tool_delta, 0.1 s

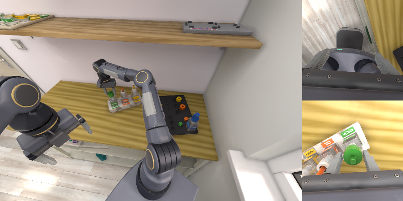R -300 570 596, 0 100 -1, -100 0 0, 50. L -257 361 137, 0 100 0, 59 0 81, 110. Base. Head -54 47. Camera 730, 0 74 68, 100 0 0

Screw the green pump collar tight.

R500500500500500500488 L500500500500500500500 B500500500 E501500
